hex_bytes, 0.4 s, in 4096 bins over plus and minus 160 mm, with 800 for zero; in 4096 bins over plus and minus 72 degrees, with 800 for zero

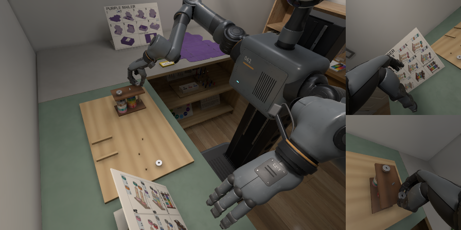R -144 518 726, -1 100 -1, -97 0 26, 17, tips 16 30 123, 25 65 124, 6 62 124, -13 42 57. L 159 391 152, 0 100 0, 90 0 44, 96, tips 17 13 122, 29 -106 123, 6 -107 125, -18 -107 121. Base. Camera 660, 4 71 70, 100 -5 0

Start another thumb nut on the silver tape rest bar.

8067FB7F77F8800D78FB28127FC7FF8008008008008008007FE8117F0800800800800800800000800800800800800800800800800800800800800800800
